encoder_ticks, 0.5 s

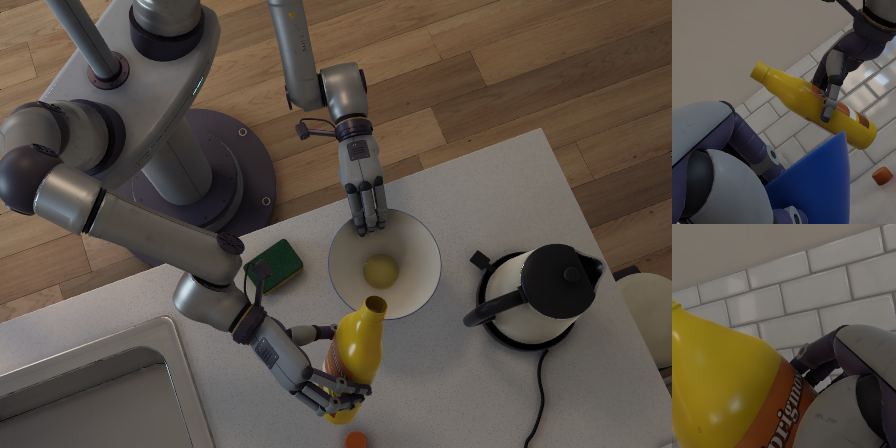R joints -2 28 89 20 -23 10, 731 -293 1113, 78 40 -48, 62 -64 46, 91, tips 18 -4 137, 27 104 139, 5 104 138, -16 103 134. L joints -21 41 109 -33 -48 0, 634 -75 1029, 55 -57 -61, -39 47 -79, 0, tips 17 -38 136, 23 -56 138, 6 -53 135, -12 -53 134. Camera 756 -375 2246, -13 22 -97, 86 51 0
2021,2367,3060,2279,1781,2166,91,18,-4,137,27,104,139,5,104,138,-16,103,134,1810,2512,3291,1673,1496,2052,0,17,-38,136,23,-56,138,6,-53,135,-12,-53,134

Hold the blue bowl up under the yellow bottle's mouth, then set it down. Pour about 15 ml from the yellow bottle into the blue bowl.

2048,2454,2967,2170,1831,2493,77,18,31,137,26,88,140,5,95,137,-16,98,134,1814,2521,3301,1678,1459,2036,0,18,-68,123,22,-41,132,5,-50,133,-12,-47,131
